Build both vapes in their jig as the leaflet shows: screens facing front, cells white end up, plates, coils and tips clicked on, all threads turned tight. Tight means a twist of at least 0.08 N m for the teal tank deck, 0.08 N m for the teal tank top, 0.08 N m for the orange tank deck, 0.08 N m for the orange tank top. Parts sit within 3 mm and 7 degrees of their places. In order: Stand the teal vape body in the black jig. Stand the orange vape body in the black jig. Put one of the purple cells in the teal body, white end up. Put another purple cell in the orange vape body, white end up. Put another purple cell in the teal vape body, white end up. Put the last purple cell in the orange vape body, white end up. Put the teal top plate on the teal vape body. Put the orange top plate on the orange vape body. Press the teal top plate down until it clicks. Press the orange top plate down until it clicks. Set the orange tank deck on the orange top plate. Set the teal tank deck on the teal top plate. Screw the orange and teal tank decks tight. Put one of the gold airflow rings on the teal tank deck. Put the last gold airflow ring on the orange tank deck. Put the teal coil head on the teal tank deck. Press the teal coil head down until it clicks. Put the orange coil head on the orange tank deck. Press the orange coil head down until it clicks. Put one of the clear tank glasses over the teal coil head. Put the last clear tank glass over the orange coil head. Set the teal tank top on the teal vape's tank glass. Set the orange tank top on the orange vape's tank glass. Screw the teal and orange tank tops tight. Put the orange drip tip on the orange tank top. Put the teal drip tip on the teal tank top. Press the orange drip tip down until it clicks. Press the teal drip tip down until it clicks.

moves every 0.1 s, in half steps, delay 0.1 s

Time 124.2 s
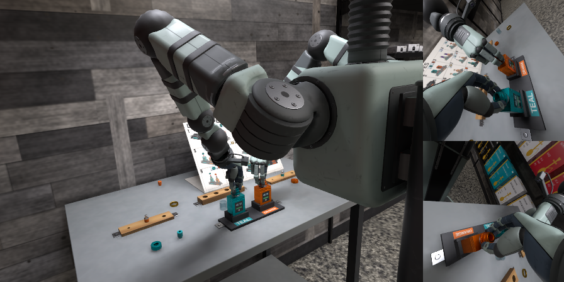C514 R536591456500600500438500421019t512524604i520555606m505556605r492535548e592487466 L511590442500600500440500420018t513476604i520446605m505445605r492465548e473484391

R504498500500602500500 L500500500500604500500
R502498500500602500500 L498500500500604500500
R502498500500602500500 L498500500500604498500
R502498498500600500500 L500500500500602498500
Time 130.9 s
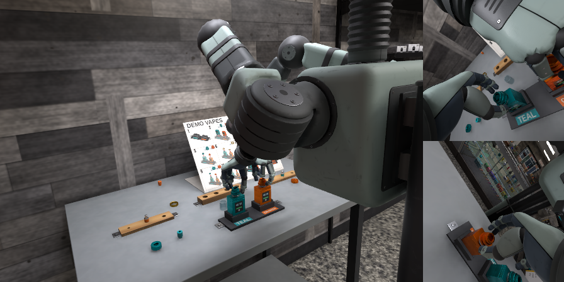C514 R536590456500600500567500426036t513515605i520564606m505564605r492534556e559493446 L512590442500600500571500429036t513485604i520437605m505436605r492466555e504485412

R500498498t500503500i500496500m500497500 Lt500497500i500502500m500502500
R500496496t500505500i500494500m500495500 Lt500495500i500504500m500504500
Rt500505500i500494500m500495500 Li500504500
R502496498t500505500i500493500m500495500 Lt500496500i500504500m500504500
Rt500505500i500493500m500495500 Lt500496500i500504500m500504500
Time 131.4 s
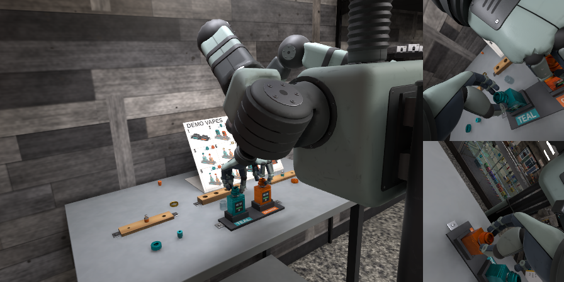C514 R536590456500600500567500426025t513520605i520557606m505558605r492534556e559493445 L512590442500600500571500429028t513481604i520441605m505440605r492466555e504485412

Rt500505500i500493500m500495500 Lt499496500i500504500m500504500
Rt500502500i500498499m500495500 Lt499496500i500504500m500504500
Rt500503499i499496499m500499499 Lt500496500i500504500m500504500
Rt500508497i499495498m500498498r500500499 Lt500499500i499500500m500499500
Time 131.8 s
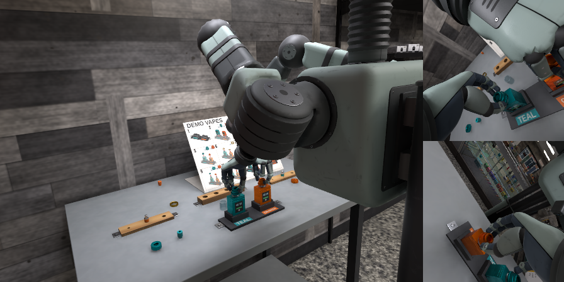C514 R536590456500600500567500426020t513521605i520554606m505554606r492534556e559493445 L512590442500600500571500429021t513477605i520445605m505444605r492466555e504485412

R500500498500504500500t501511497i499493498m500497498r500500497 L500498498500504500500t500495498i499501499m500501499
R502500498500524500500t501509498i499494498 L500500496500526500500t501491498i499503499m500503499r500500498
R502498498500548500500 L500500496500548500500t501493498
R502500498500564500500r500500498 L500500496500564500500r500500497e434486464
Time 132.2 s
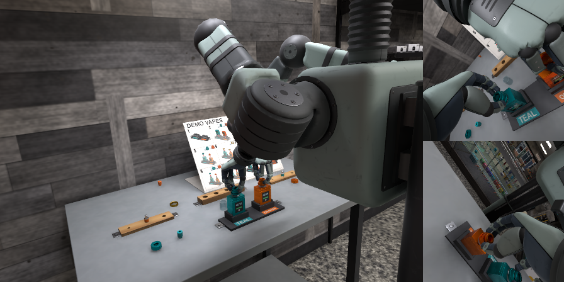C514 R536590456500600500553500415019t512523604i520553605m505555605r492534553e563492450 L512590441500600500557500418019t514476604i519444605m505444605r492466554e499485410

R500500498498568500500t502509498r500500498 L500500498500570498500t499493498i500505499m500504499e436476453
R502498498498572500500r500500498 L500500496500572498500t499492498r500500498e435476446
R502500498500572500500m500496499r500500498 L502500496500572498500t499490498i500506499m500505499r500500498e429488446
R502500498500574500500r500500498 L502500498500576498500r500500498e423504446
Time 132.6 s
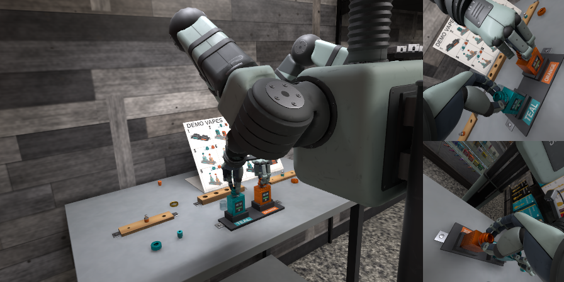C514 R536590456500600500505500400019t512523604i520553605m505555605r492534550e575491460 L512590441500600500510500401019t513476604i520445605m505444605r492466551e486480400

R502500498500576500500t502510498i499494499r500500498 L500500498500580498500m500505498r500500498
R502500498500586500500r500501498 L500500498500590498500r500500498
R502500500500594500500t503511497i499493498m500495498 L500500498500598500500
R504500500500600500500e575490522 L498500500502604500500
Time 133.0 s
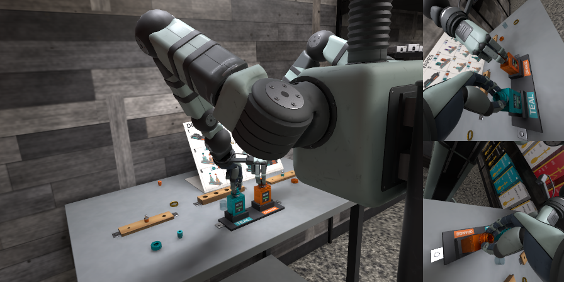C514 R536590456500600500446500416019t512523604i521553606m505555605r492535548e590488466 L511590441500600500450500414018t513476604i520445605m505444605r492466549e473484390

R504500500500600500500r499501499 L498500500500604498500r500499499
R504502500500602500500 L500502500500604498500
R502502500500602502500 L500502500500604500500
R504500500500602500500 L500500500500604500500
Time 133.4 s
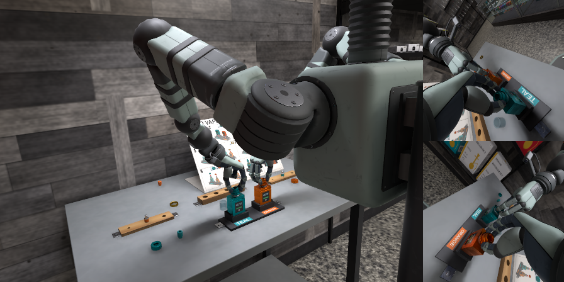C514 R536591456500600500402500482018t513523604i521553606m505555605r491536547e600486468 L511590442500600500402500480018t513476604i521445605m505444605r492465548e475487395

R504500498500600500500 L500500502500602500500r500499499
R502500498500592500500e455488480 L500502500500594500500
R500502496500586500500e451502487 L500502498500586500500
R500502496500580500500e439514487 L502502498500582500500
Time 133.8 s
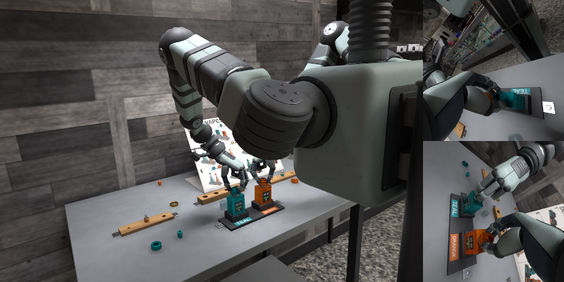C514 R536591456500600500409500541018t513523604i521553606m505555605r491536547e593483464 L511590442501600500408500539018t513476604i521445605m505444605r492464547e486490407

R500500496500576500500e423520482 L502502500500578500500
R500500496500576498500e411524473 L502502500500576502500
R498500496500578498500 L504502498500578502500
R498500496500576500500e409510443 L504502498500576502500
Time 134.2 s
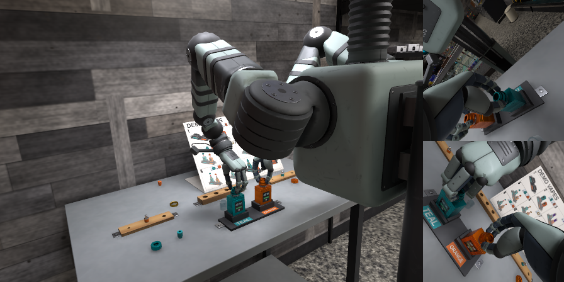C514 R536590456500600499444500583018t513523604i521553606m505555605r491536547e576487458 L511590442501600500444500583018t513476604i521445605m505444605r492464547e502492415

R500500496502550500500 L502500498500550500500
hold
R502500500500504500500
L502502498
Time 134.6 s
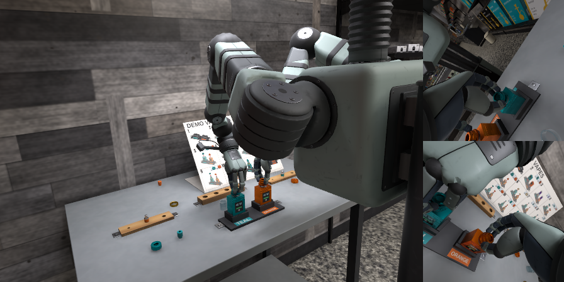C514 R536590456499600500464500593018t513523604i521553606m505555605r491536547e569487453 L511590442501600500464500593018t513475604i521445605m505444605r492464547e509492417

L502502498500500502500
hold
Rt501508498i499495498m500497499 L502500498t500494498i499503499m500503499
R500498498t500502500i500498500m500499500 Lt500498500i500501500m500501500
Rt500499500i500501500m500501500 Lt500501500i500499500m500499500
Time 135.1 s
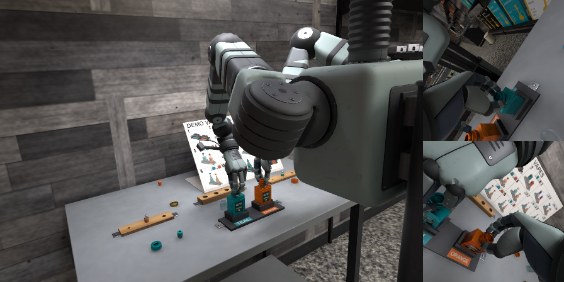C514 R536590456500600500464500593019t513523604i521554605m505555605r491536547e569487453 L511590442500600500464500593019t513476604i520445605m505444605r492464547e510492417

hold
Rt500499500i500501500m500501500 Lt500501500i500499500m500499500
Ri500501500m500501500 Lt500501500i500499500m500499500
Rt500497500i500503500m500503500 Lt500503500i500497500m500497500
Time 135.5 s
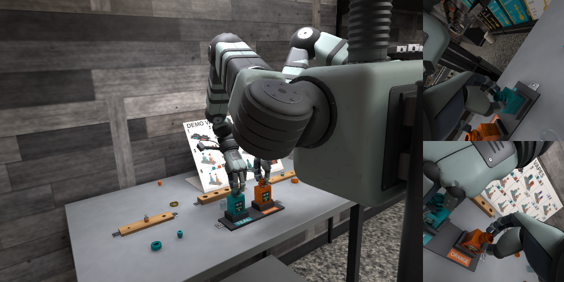C514 R536590456500600500464500593022t513521604i521556606m505557605r491536547e569487453 L511591442500600500464500593022t513477605i521443606m505442605r492464547e510492417

Rt500493500i500510499m500507500r500499503 Lt500507500i500493500m500492500r500501503
Rt500494500i499510499r500499504 Lt500507500m500493500r500501504
Ri499506500r500499504 Li499496500m500497500r500501505
Ri499501500r500499505 Lr500501505
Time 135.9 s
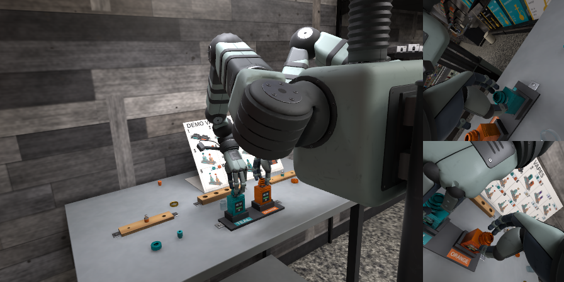C514 R536590456500600500464500593037t513515604i520565605m505563605r491535551e569487453 L511591442500600500464500593036t513484605i520437606m505435605r492466551e510492417

Lr500501504
Ri500499500r501499503 Lm500501500r500500503
Ri500499500
R502500498
Rr500500501
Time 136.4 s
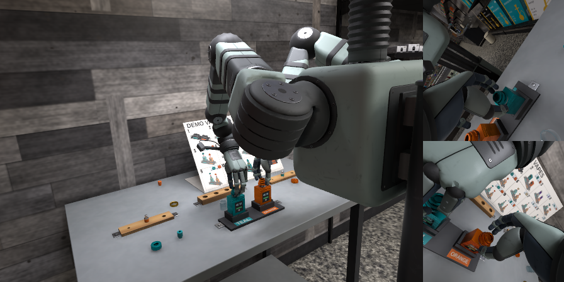C514 R536590456500600500464500593036t513515604i520564605m505564605r492534555e569487453 L511591442500600500464500593036t513485605i520436606m505436605r492466555e510492417

R502500496500494500500 L500500498500494500500
R502500496500474500500 L500500498500472500500
R502500498500450500500 L500500498500448500500
R502500500502434500500e574484542 L500498498500432500500
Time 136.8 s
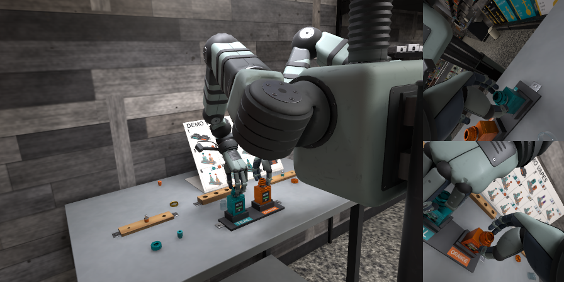C514 R536590456500600500447500585036t513515604i520564605m505564605r492534556e574487457 L511591442500600500447500585036t513485605i520436606m505436605r492466555e503492416

R502500500502426500500e580476532 L500498498500426500500
R502498498500426500500e581476526 L500498496500424500500
R500496498500424500500e575484524 L500498496500422500500
R500496498500424502500e559494519 L500498496500424500500
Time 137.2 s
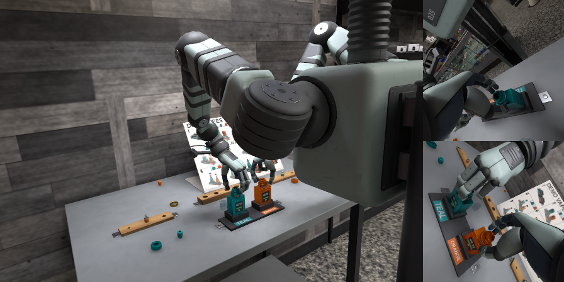C514 R537591456501600500411501546036t513515604i520564605m505564605r492534556e590482462 L511591442500600499410501544036t513485605i520436606m505436605r492466555e488490408

R500498500500416502500 L500498496502416502500
R500498500500404500500 L500498496500404502500
R500500500500396500500 L502498498500398500500
R500500498500396502500 L502498496502398500500
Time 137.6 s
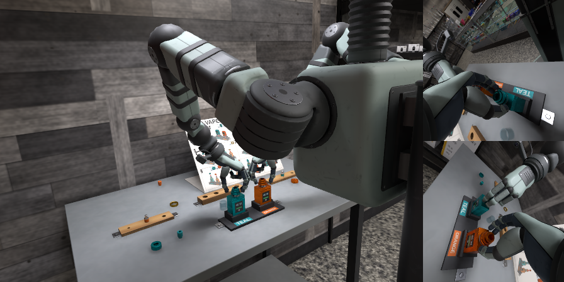C514 R536591456501600500402501482036t513515604i520564605m505564605r492534556e599485467 L511591442500600499402500478036t513485605i520436606m505436605r492466555e476487397

R500498498500396502500 L502498496502396500500e465492452
R500498498500396500500 L502498496500396500500
R500500496500398500500 L502500498500396502500
R500498498500398500500 L502498498500396502500
